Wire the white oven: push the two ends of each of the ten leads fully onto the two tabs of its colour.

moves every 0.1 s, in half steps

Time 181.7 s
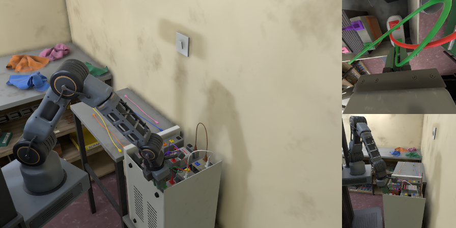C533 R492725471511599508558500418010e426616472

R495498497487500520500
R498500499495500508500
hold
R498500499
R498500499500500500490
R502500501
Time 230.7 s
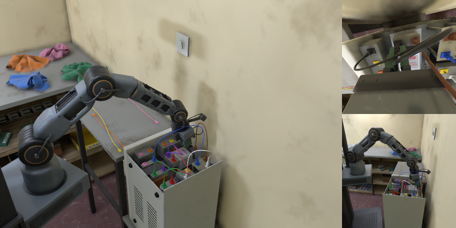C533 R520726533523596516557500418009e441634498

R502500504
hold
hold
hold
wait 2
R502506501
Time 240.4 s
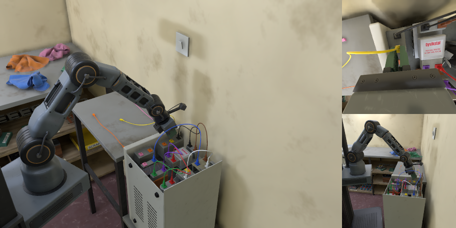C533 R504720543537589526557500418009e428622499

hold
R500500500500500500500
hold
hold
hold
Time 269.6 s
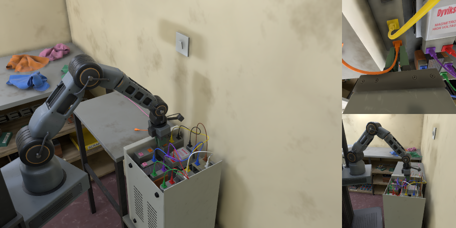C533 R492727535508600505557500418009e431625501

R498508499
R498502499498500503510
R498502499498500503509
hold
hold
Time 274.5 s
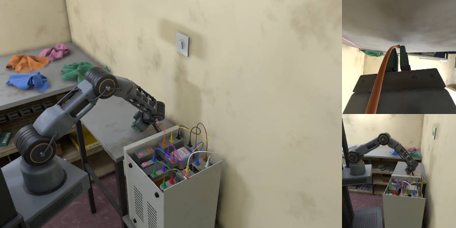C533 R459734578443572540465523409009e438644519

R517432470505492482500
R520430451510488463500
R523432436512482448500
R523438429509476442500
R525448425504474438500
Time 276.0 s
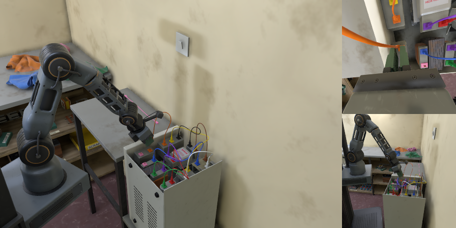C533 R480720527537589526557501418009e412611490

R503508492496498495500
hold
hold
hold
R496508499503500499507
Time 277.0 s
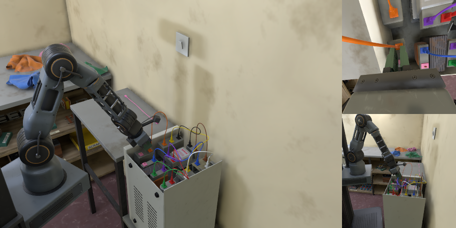C533 R478724525539588527557500418009e414611490

hold
hold
R500500500
hold
hold
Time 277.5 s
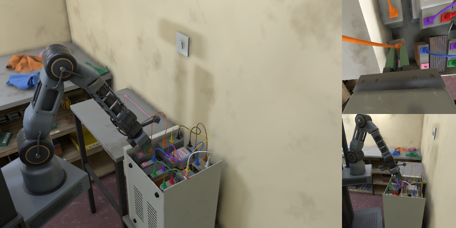C533 R478724525539588527557500418009e414612490

R500498500e489506495
Re484512492
Re480516490
Re480516490
Re478520490
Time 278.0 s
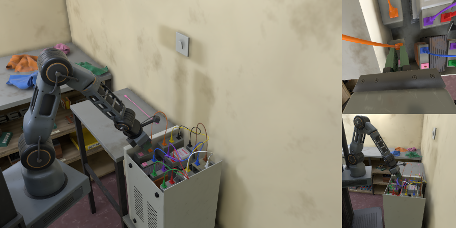C533 R478724525539588527557500418009e410614488

Re476522489
Re474524488
Re474526488
R502500501e476526489
Re478526490
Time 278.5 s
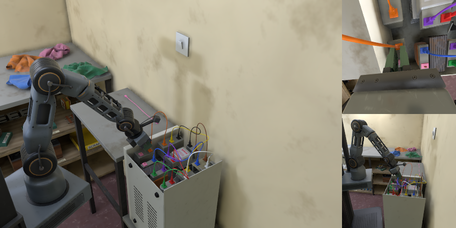C533 R478724525539588527557500418009e404621485

Re478526490
Re480524490
Re484520492
Re487518494
R500502500
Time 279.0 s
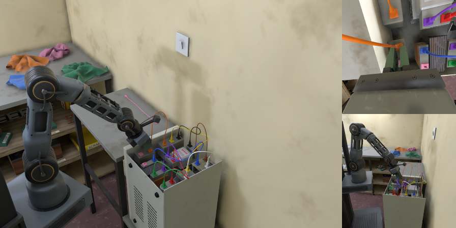C533 R478724525539588527557500418009e399627483

Re493510496
hold
hold
hold
hold
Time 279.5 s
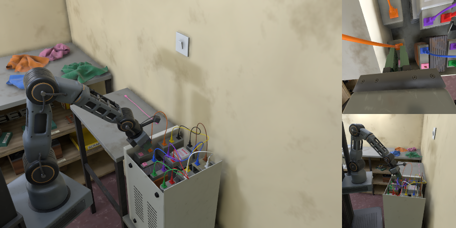C533 R478724525539588527557500418009e398628483

R497508498501500498500
R495514497502500497500
R495516497
R498512499501500498500
R498508499
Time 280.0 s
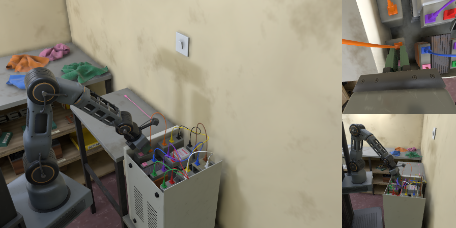C533 R477726525541587528557500418009e399628483

R498506499499500502500
R495504497490498515500
R491500496481498528500
R493498496478500533500
R495498497479500532500
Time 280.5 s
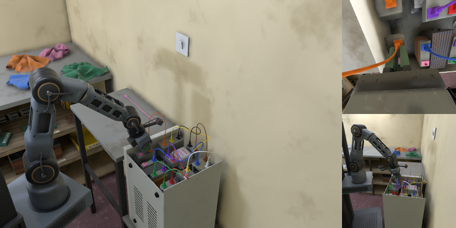C533 R476726524524595518557500418010e402629484

R497498498486500522500
hold
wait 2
R500502500500500500490
R501502503
R502502504
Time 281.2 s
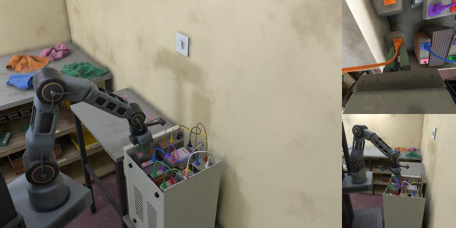C533 R476726524519597513557500418009e404630486

hold
hold
R503502502500500500500
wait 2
R500502500
R497502498
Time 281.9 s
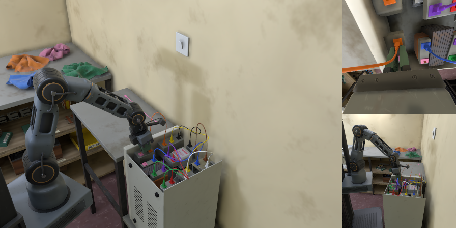C533 R476726524519597513557500418009e404630486

hold
hold
R499508502497500505500
R502514504495500508500
R502520504493500510500
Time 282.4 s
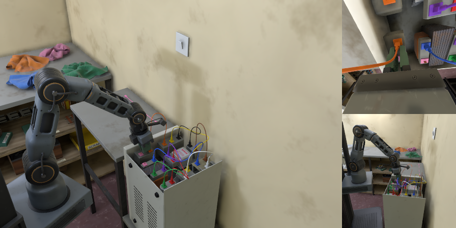C533 R476726524516598511557500418009e405630487

R502524504495500508500
R503530502
R503534502
R501528503
hold
hold
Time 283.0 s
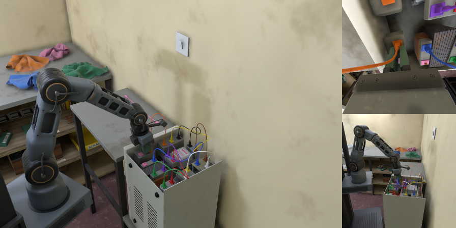C533 R477728524516598511557500418009e407631488

R499520502
R499514502
R499508502
R499504502497498505510
R499504502498498503509
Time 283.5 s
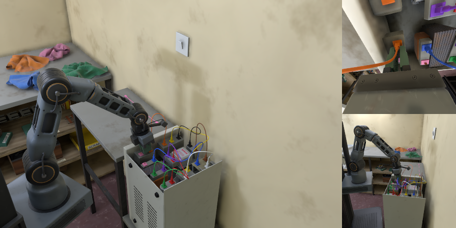C533 R477728524514599509557500418009e407631488

hold
R499504502
hold
hold
R499494497
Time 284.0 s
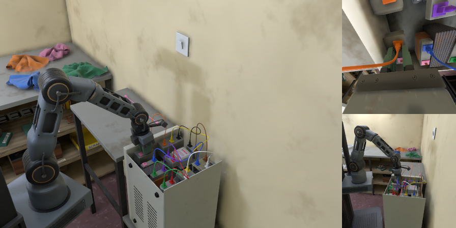C533 R476728524513599509558500418018e408631488

R489478491
R479454484
R475420484
R478394486
R485374490495490497500
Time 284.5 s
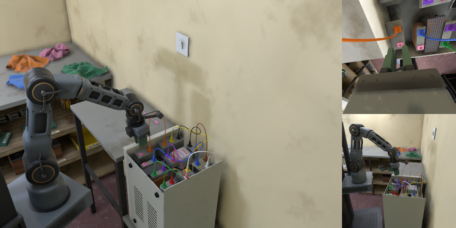C533 R472712521514599509557500418018e396628482

R493366496489478491500
R499374509478462483500
R504394524469448478516
R511436560465442477500
R518478593461442479500
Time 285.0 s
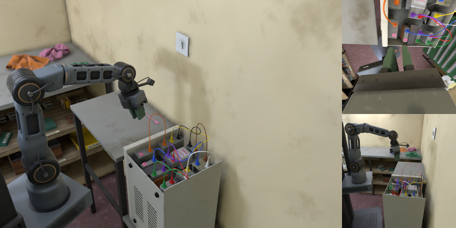C533 R471683525528596496580475446018e389627479

R523514615457444482500
R522532620456446483500
R521552614457448486500
R520566611454448487500
R521576607452450490500
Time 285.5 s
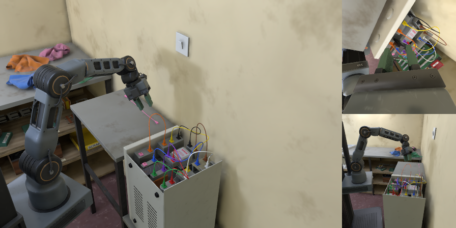C533 R477693555547585477588452504034e404633501

R521578607448452492500
R520580604446454495500
R519580606445456497500
R519580606442458498500
R520580601441462499500
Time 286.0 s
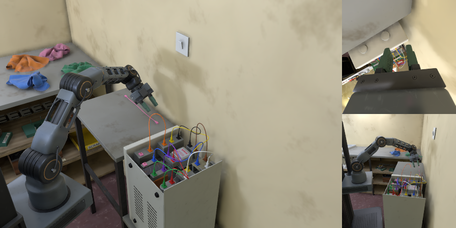C533 R483712583563567460573466559034e413657531

R521582581444466502500
R521578552448472502500
R519568522458478501500
R515554503470486502500
R510528495484494502500
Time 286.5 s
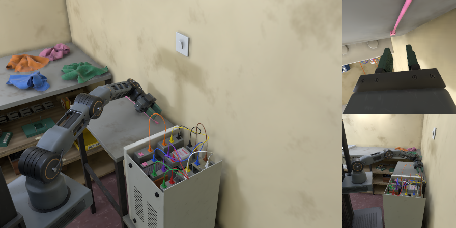C533 R487730596572549451557498582034e416687545

R505510496
hold
hold
R498512499502500501487
R499524497
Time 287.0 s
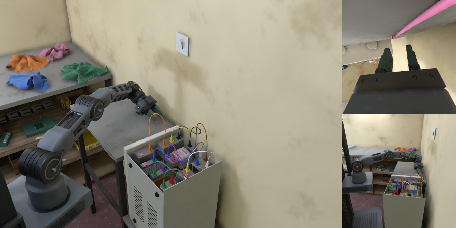C533 R488732595572549450557500582034e417688545

R499526497
R499522497
R499516497
R500512500
R500508500
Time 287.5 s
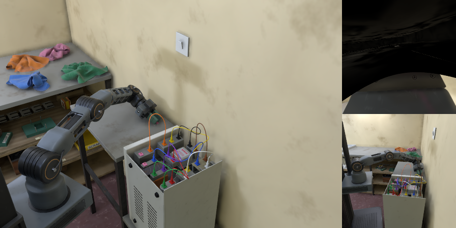C533 R487737594572549450557499582021e417690546

hold
R500508500499498502479
hold
R500508500499500502500
hold
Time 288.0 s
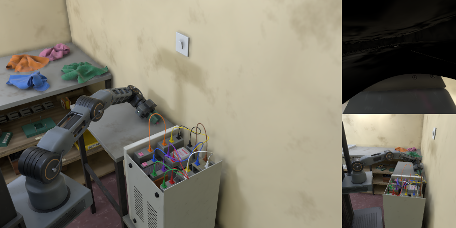C533 R488737595573548451556499583016e417690546

hold
hold
hold
hold
R499484494502502501500
R495464490507502500500
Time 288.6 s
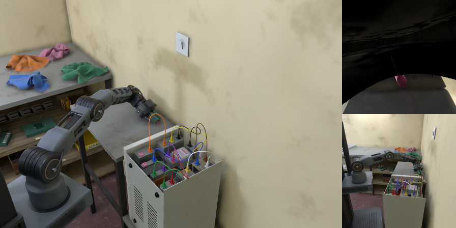C533 R487736594572548451557499582009e417689546

R487452472524508496500
R475460450540514493500
R468466436553520492500
R462468430558524492500
R462470430557526494500
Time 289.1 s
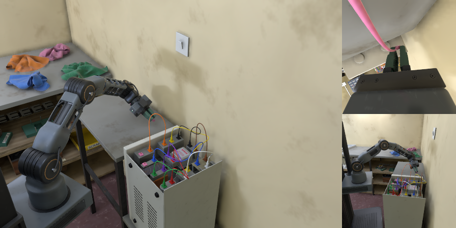C533 R481726582570560462565466568009e412659533

R463470433555528496500
R463470433556530498500
R464468431555530500500
R464468431554532505500
R466468432553534506500
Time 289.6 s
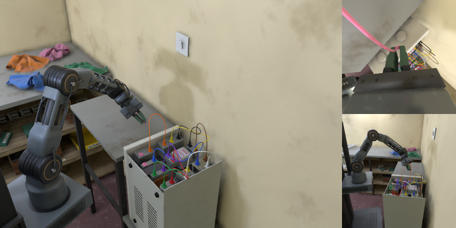C533 R471718564564574480577441524009e404638511

R470472433552534508500
R477476430549536508500
R487482429550538511500
R497488428549538513500
R508496426548538515500
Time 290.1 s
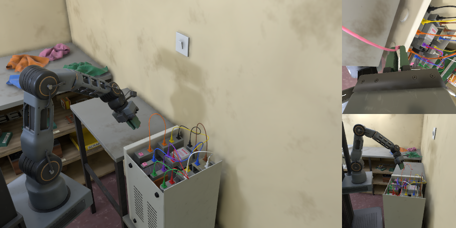C533 R466712545553585499581449470009e394628488

R515500426547538516500
R518506426544540517500
R518512428542540520500
R516522439538536522500
R514530449535534520500
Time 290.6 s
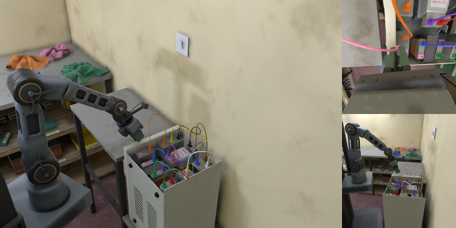C533 R470715526541589518568483429009e388627479

R510532463525528516500
R506524476518520512500
R503512488510510507500
hold
hold
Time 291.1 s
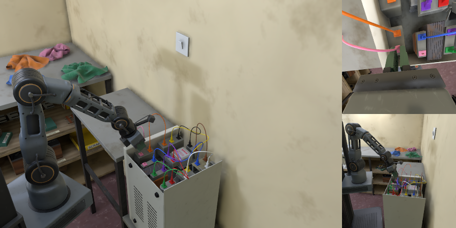C533 R472720520536590525557500418009e391627479

R500500500
hold
R498502499500500500507
R491510496
R487520491
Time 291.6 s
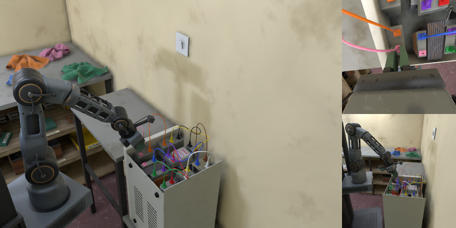C533 R471721520536590525557500418009e390627479

R485522490
R488520492
R493516496
R497514498
R498510499
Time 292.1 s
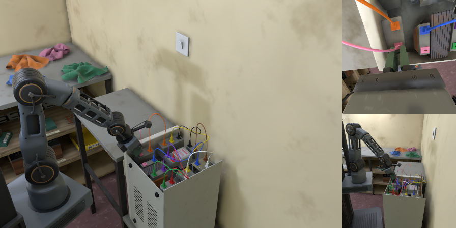C533 R468726518536590525557500418009e391627479

R498506499498500503500
R496502499490500515500
R492500497482500527500
R492498495476500532500
R492498495476498532500
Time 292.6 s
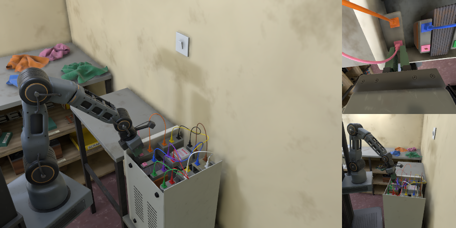C533 R468726518522596516557500418010e395628481

R495498497486498522507
R498500499493500510500
hold
hold
hold
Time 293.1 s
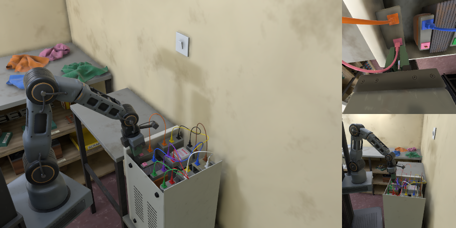C533 R467725517513599509557500418009e398628483

hold
R500502500500500500490
R502502501
hold
hold
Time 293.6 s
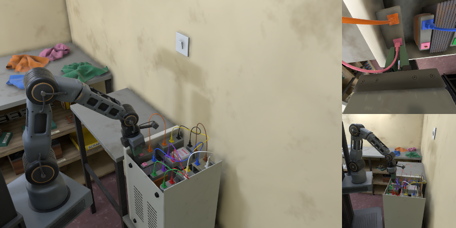C533 R467725517513599509557500418009e398628483

hold
hold
hold
R498502499
R497502498
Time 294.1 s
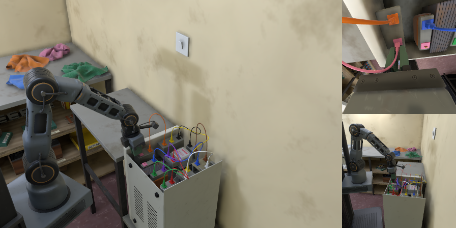C533 R467725517513599509557500418009e398628483

hold
hold
R498508499497500505500
R500514500493500510500
R502518501492500512500
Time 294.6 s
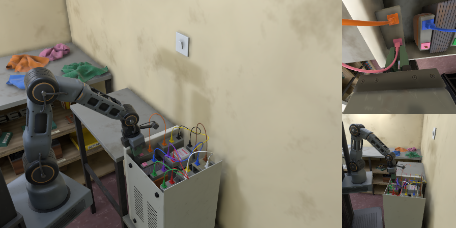C533 R467726517511599508557500418009e399629483

R502522501493500510500
R500528500495500508500
R500528500497500505500
hold
hold
